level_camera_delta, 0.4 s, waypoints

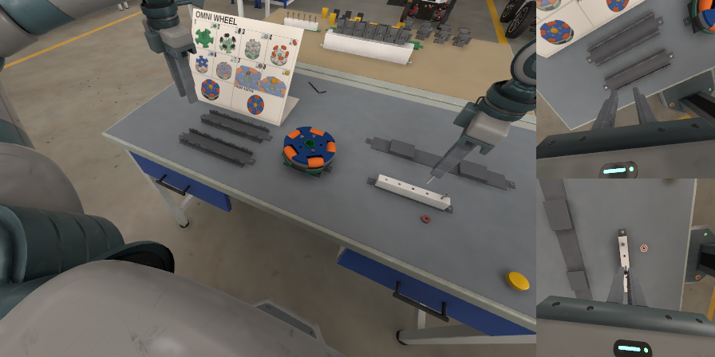R 405 404 330, 0 100 0, -65 0 -76, 8. L -219 341 545, 0 100 0, 71 0 -70, 35. Base. Camera 524, 0 80 60, 100 0 0

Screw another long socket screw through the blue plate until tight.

R396467540500388500492 L499500501499500499500 B499500500
